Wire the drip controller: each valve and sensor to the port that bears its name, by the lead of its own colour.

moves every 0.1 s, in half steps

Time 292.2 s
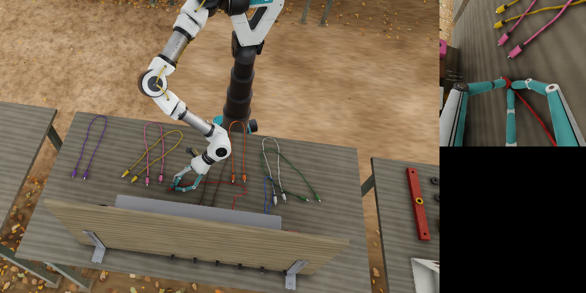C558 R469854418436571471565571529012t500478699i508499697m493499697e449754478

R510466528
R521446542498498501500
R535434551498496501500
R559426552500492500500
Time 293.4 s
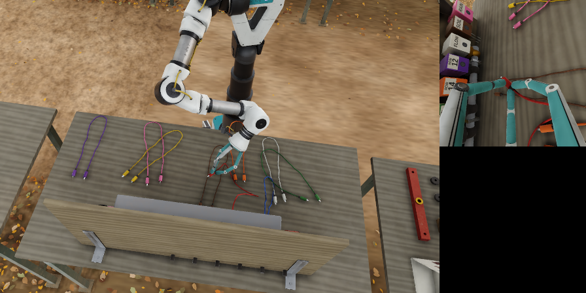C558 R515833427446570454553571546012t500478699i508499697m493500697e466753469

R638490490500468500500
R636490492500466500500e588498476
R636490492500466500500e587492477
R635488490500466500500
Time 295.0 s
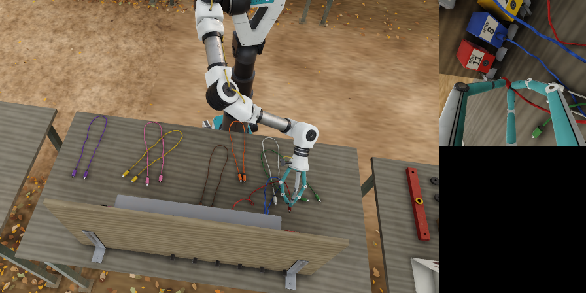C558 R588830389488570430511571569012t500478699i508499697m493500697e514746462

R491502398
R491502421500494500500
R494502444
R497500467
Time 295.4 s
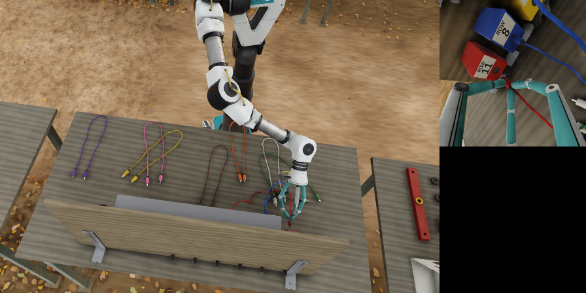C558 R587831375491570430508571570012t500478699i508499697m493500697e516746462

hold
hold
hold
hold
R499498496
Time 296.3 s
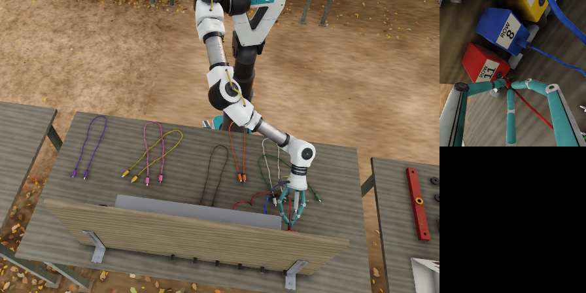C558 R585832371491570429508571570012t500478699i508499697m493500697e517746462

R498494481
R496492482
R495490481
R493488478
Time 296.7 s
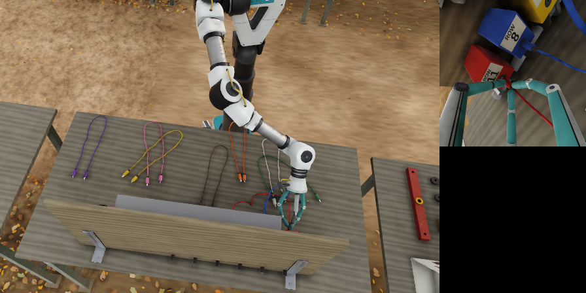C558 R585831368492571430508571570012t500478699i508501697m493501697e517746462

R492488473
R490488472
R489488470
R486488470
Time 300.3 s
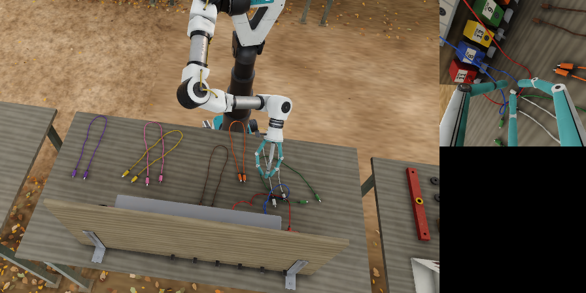C558 R562825421487570430513571569025t500482700i516509699m483510699e486744460

R367506521500506500500
R364508518501506502500
R366508517501506502500e384480533
R366510514501506502500e384478541
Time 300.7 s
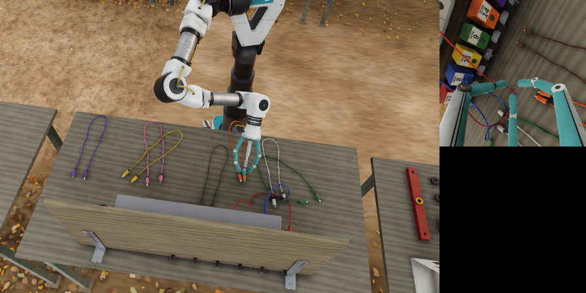C558 R538826424485571431515571569025t500482700i516509699m483510699e465742465

R367514506500506500500e386476547
R368520497500506500500e390480554
R378530482e399492559
R394538469500504500500e415504560
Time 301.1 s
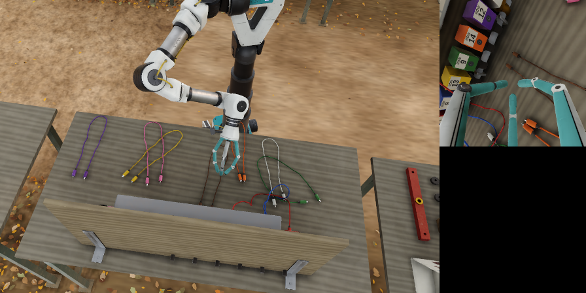C558 R516830424483571432517571569025t500482700i516509699m483510699e447739473

R421542458
R448538454
R476524466
hold
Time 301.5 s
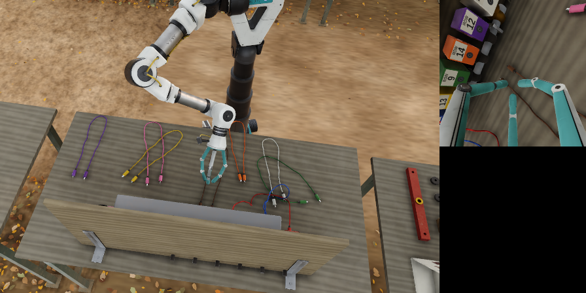C558 R504837417482571432518570569025t500482700i516509699m483510699e440740479

hold
hold
hold
R494506482t500505500i496498500m504497500
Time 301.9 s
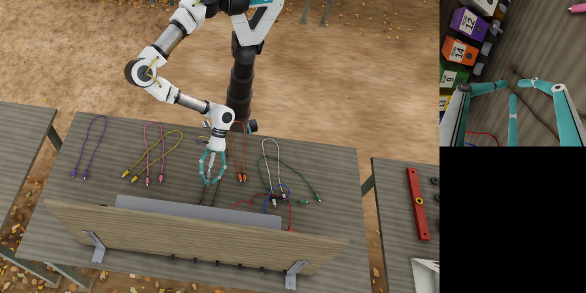C558 R504837416482571432518571569025t500482700i516509699m483510699e440740479

R483516462498498501500
R473528443498496501500i496498500m504497500
R468536436t500505498i495497498m505497498
R471542441500496500500t500514495i484491494m516491494
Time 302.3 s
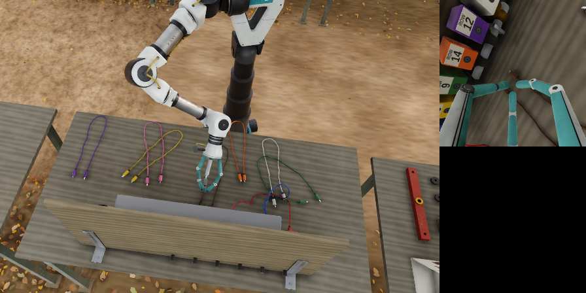C558 R500841408483570431516571568014t500487699i512507699m488506699e440741479

R478548453t500499500i499500500m501500500
R487548467t500495502
R494546479
R498536488
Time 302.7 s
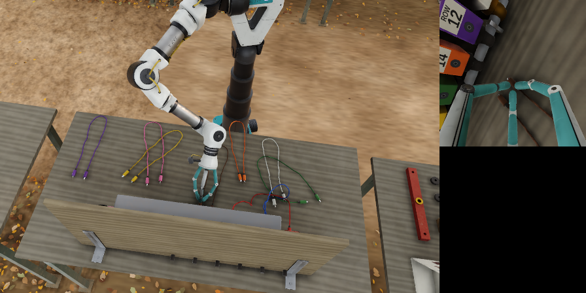C558 R497850401484571431516571569011t500487699i510506699m490506699e442744478

R501526494
R500514500
R501506502
Rm499501501
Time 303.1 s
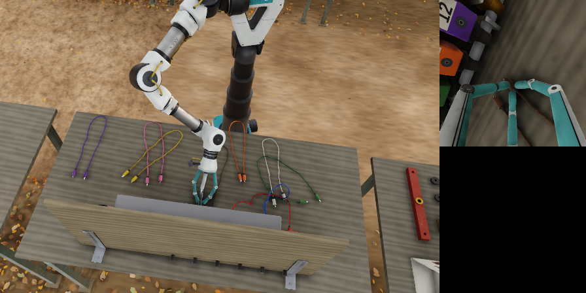C558 R497853400484570431516571569012t500487700i510505699m490505699e444746478

Rt500501500i501501501
Ri501502501
Rm499502501
Rt500488500i478489490m521489490
Rt500486499m522489489
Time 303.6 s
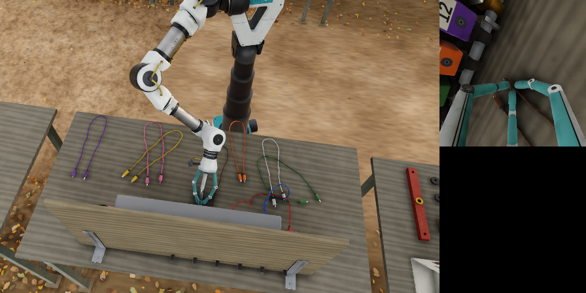C558 R497854400484571431516571569010t500485700i509504698m491504698e444746478

Rt500486499m520490491
Rt500499500i482498493m518499493
Rt500505501i482500494
Rt500507501
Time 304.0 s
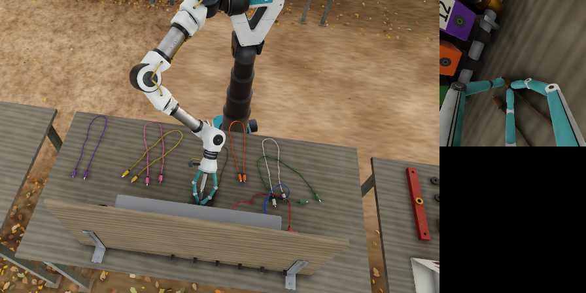C558 R497854400484571431516571569014t500476700i507499697m493498696e444746478

hold
hold
hold
hold
R500480503
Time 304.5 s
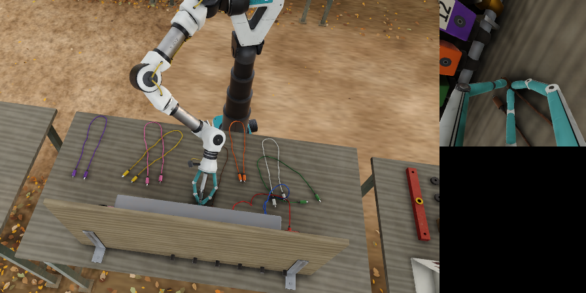C558 R497854400484571431516571569011t500479700i507499697m493499696e444746478

R495460504e481472502
R482436504
R465424505500498500500
R439422507
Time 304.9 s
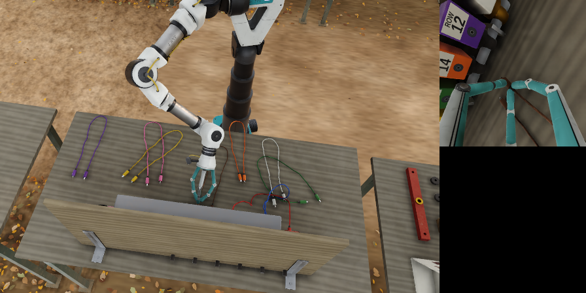C558 R494846400484571431516571569011t500479700i507500697m493499696e439740480

R413424510498496501500
R393436510498494501500
R379448512500494500500
R373462511500492500500
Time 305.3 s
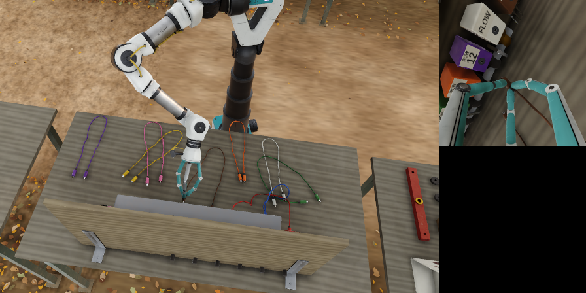C558 R478835402486570430513571569011t500479700i507500697m492499696e425731491

R372472512500492500500
R369478509500492500500
R370480503499492498500
R373484494
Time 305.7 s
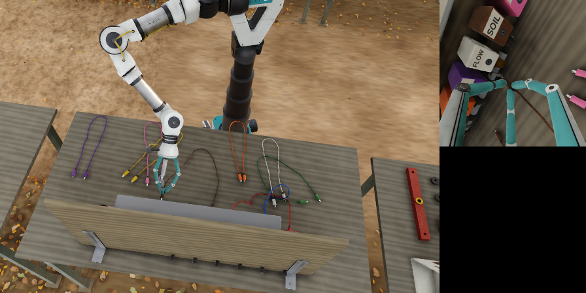C558 R456831403489571430511571570011t500479700i507500697m492499696e414725506

R378488484498494501500
R397494469
R419498459500496500500
R450502456500498500500
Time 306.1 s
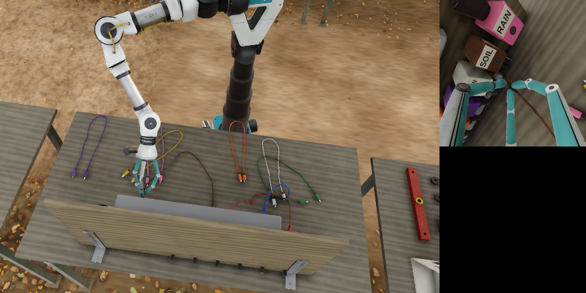C558 R437830398491570429509571570011t500479700i507500697m492499696e410723513

R471502460
R489500473
hold
hold
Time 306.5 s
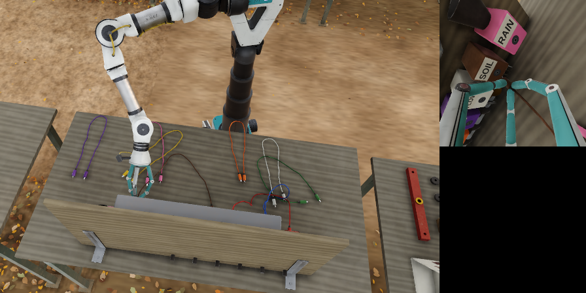C558 R433831393492570430508571570011t500479700i507500697m492499696e411724511

hold
hold
hold
R504496502
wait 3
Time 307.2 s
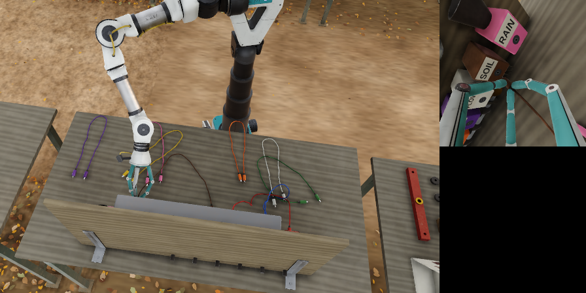C558 R433831393491570429508571570011t500479700i507500697m492499696e411724511

R501498494
R499498486500498500500
R497498480
R497496477
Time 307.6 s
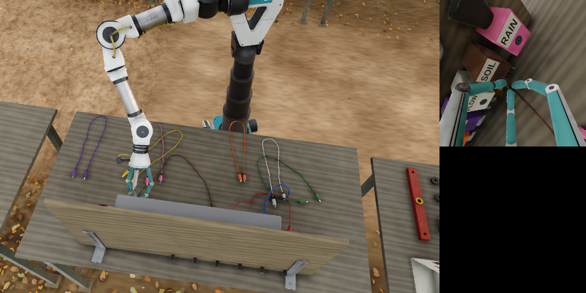C558 R433831390492570430508571570011t500479700i507500697m492499696e412724509

R497494480
R498494481
R499492483
R499490483
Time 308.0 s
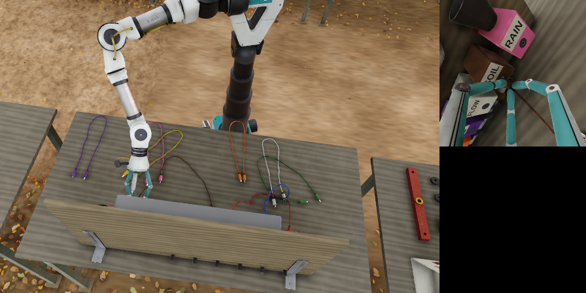C558 R432831387492571430508571570011t500479700i507501697m492500697e413725507

R498486481
R497486477498500501500
R497486474
R498486471
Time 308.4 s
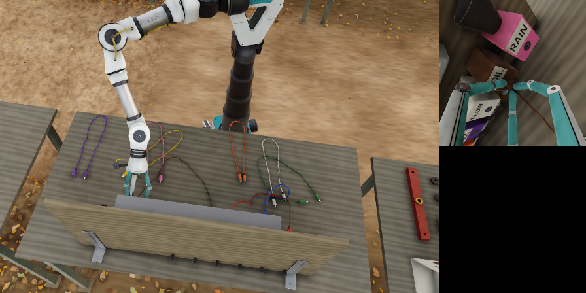C558 R432830384492571430507571570013t500479700i507505697m492505697e414725506

R498486471
R496484472
R497486474
R498488478
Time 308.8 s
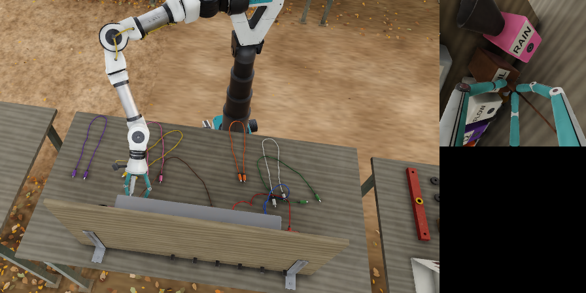C558 R432829383492571430507570571019t500479700i506511698m491511697e415725504

R500496487
R500502497
R502506503
R502506509
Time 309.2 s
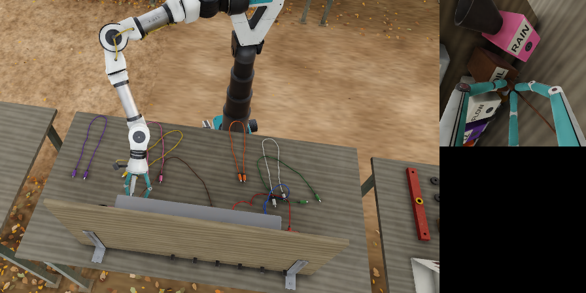C558 R432830384492571430507571570014t500479700i507507697m492506697e414725505

R503506513
R504506515
R504504515
hold
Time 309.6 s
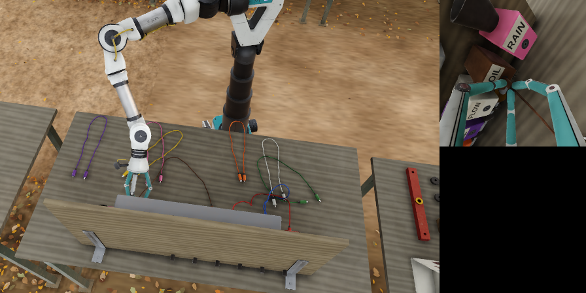C558 R432831385492570429507571570011t500479700i507500697m492500696e414726506

hold
hold
Rt500503500i510511503m491511504
Rt500503499i512513503m489513504
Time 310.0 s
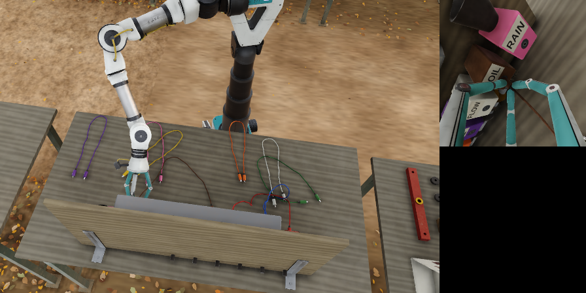C558 R432832386492570429507571570014t500480700i510504698m490504698e414726506

Rt500503499i513514503m488514504
Rt500503499i505504501m495504501
Ri499498500m500499499
R502490512m503497499
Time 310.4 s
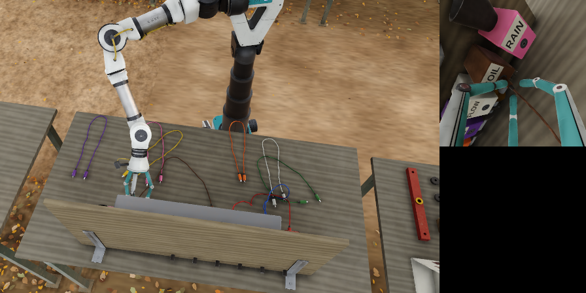C558 R432831386492570429507571570028t500481700i518511700m482511700e414726507

R504482525
R508468545i499499500
R514458563t500499500
R529454582500496500500
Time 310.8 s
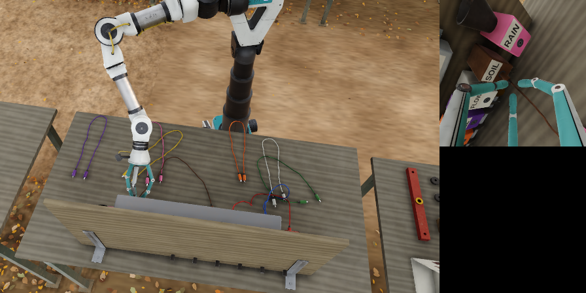C558 R433827394492570429508571570024t500482699i516509700m484510699e411723512

R548460592500492500500
R577474584500488500500
R602490567500486500500
R621502550500484500500
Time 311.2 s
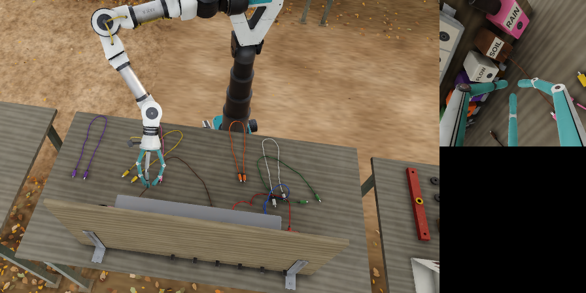C558 R447823407497570429503571570024t500482699i516509700m484510699e407720520

R628506539500482500500
R630508535502480499500
R630508535502478499500e519514457
R630510532500478500500
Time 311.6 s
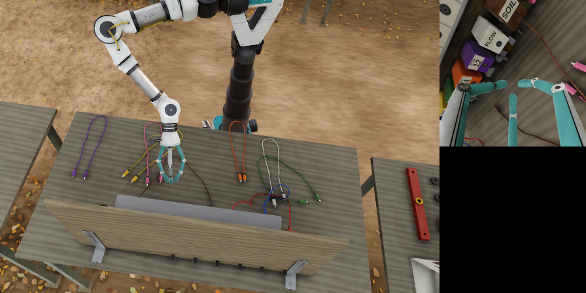C558 R469825413505571429495571571024t500482699i516509700m484510699e409723515

R630510529500480500500
R632514528500480500500
R629518525502482499500
R625526516500484500500
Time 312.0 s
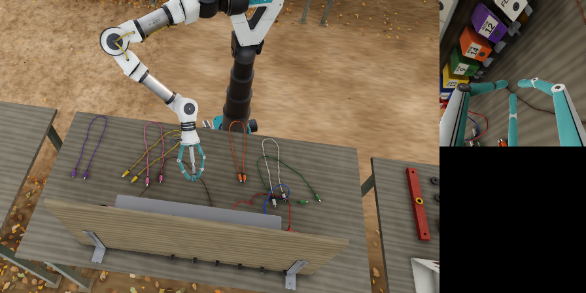C558 R491828416513571431487571570024t500482699i516509700m484510699e415727505

R613536505500486500500
R589544493500490500500e550532437
R562544484
R533530487
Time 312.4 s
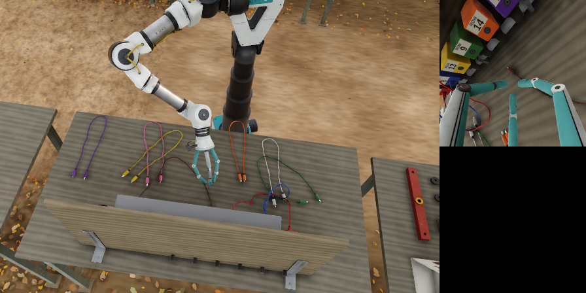C558 R506836415516571431483571569024t500482699i516509700m484510699e424733493

R513516494500498500500
hold
hold
R501496502
hold
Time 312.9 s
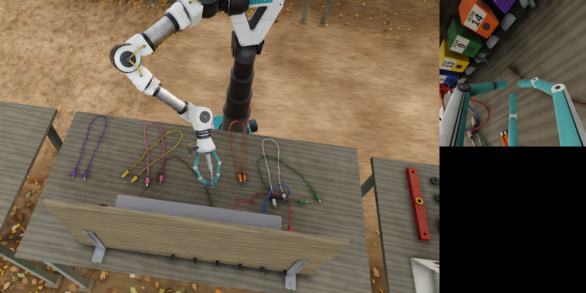C558 R507837414517571432483571569024t500482699i516509700m484510699e426735491

R503500490t500505500i495497500m504497500
R504510469
R505522448m504497500
R508532433499502498500t500505499i493496498m507496498
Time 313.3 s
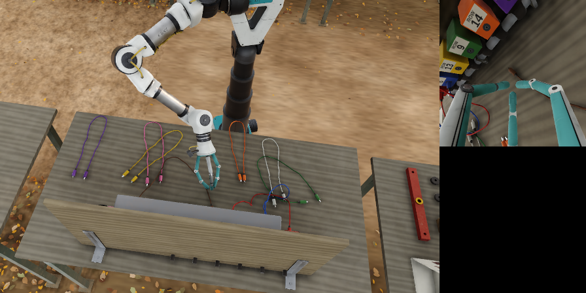C558 R507839410517571431483571569015t500486699i512507700m488507699e428736489

R507540431t500514495i482490492m518490493
R507546441t500500501i501500500m500500501
R506550457t500496502m495503502
R505548473
